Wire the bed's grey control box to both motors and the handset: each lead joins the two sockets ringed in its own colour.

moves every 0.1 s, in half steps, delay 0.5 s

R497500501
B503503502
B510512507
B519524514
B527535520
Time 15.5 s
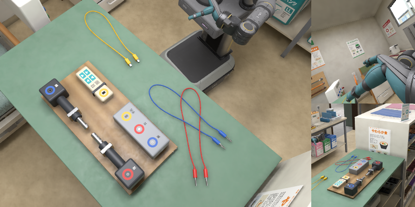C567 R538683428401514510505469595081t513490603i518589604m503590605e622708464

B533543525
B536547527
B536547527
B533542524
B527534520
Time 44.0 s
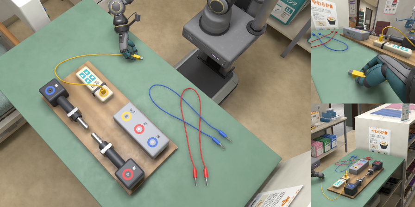C567 R483746412556579474458500409003t513527604i513549605m505537560e525678488

Rt501507498m500500498
hold
hold
Rm500501498
hold
hold
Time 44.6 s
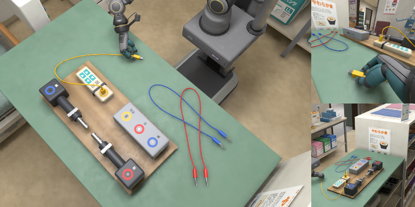C567 R483746412556579474458500409004t513527604i513549605m505537556e525678488

R500480496499496506500
R501458489498492513500
R501434479496488522500
R502424468495484529500
R500420453494480535500
R499422442495478538500
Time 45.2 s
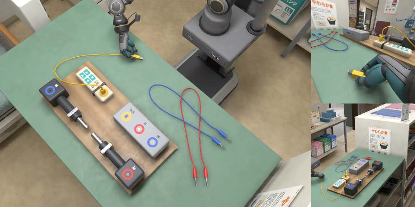C567 R483746412556579474458500409004t513527604i513549605m505538553e525678488

R500426431494478539500e509470467
R502432428493478539500
R501438425493478539500
R499442424493478539500
R500448422493478539500t501508498i501493498
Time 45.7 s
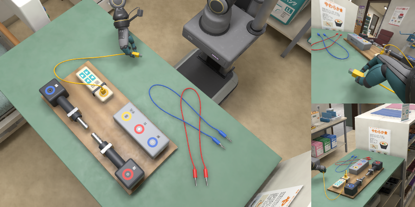C567 R482731406541588477470490405004t513527604i513549605m505538552e529672486

R500454422493478539500t501510497i502491497
R500458422493478539500t501512496i502489496
R500464422493476539500t501513496i502487495
R501468425493476539500t501515495i502485494
R500472427493478539500t502516494i503483493
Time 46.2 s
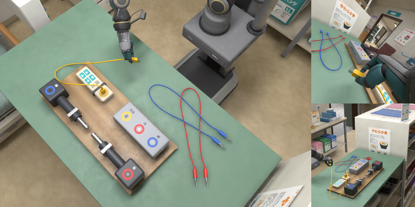C567 R481716389517596478492479403004t513527604i513549605m505538552e530667479

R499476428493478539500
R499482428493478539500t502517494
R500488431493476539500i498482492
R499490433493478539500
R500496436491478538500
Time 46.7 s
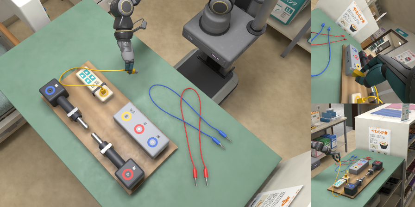C567 R481708372492596473517475405003t514528604i514549605m506538552e527667470

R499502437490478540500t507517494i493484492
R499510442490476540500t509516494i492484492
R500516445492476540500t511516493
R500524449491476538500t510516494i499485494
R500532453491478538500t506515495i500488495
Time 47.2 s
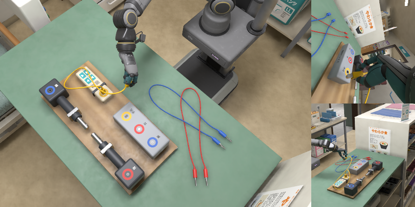C567 R480704354468587464543479412000t510530603i525545604m505538552e524670459

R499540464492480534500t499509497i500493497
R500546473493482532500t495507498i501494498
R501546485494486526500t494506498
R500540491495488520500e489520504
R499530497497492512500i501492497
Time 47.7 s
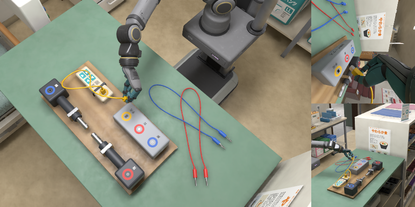C567 R479707342453574452562488422003t519528604i513548605m506538552e521675453

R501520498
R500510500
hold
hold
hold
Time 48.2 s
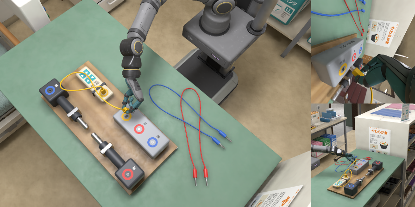C567 R479716337445560442572499431004t516528604i513550605m506538552e518682452

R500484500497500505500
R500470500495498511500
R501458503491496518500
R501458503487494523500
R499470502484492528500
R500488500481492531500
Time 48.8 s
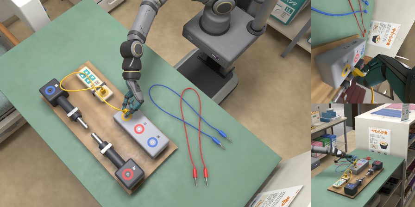C567 R479718337445559441573500431004t515528604i513550605m506538552e517683452

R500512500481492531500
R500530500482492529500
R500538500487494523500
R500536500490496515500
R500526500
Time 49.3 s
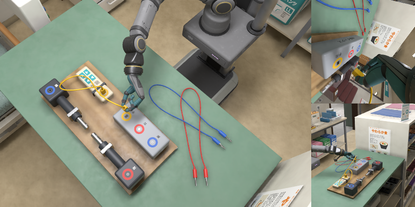C567 R479710337439544434575506434004t515528604i513550605m506538552e517682456

R500516500498498504500t498507498
hold
R499502502
hold
hold
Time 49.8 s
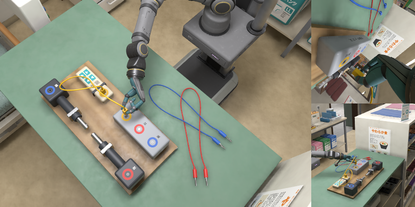C567 R479716337436525427576512437004t515528604i513550605m506538552e513692460

hold
R500502500498502499500
R500504500495506496500
R498508499494508495500
R500510500494508495500
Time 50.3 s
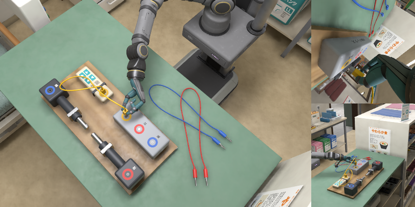C567 R479718337436524427577513437004t514527604i513550605m506538552e513694461

R500512500495506496500
R500510500495504496500
R500510500
R500512500
R500512500
R500512500
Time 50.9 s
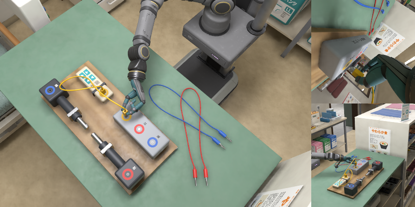C567 R479719337434524429574509434004t514527604i513550605m506538552e513694461

R500510500
R500506500
Rt500508498i502491497
Rt500510497i502489496
Rt500512496i502487495
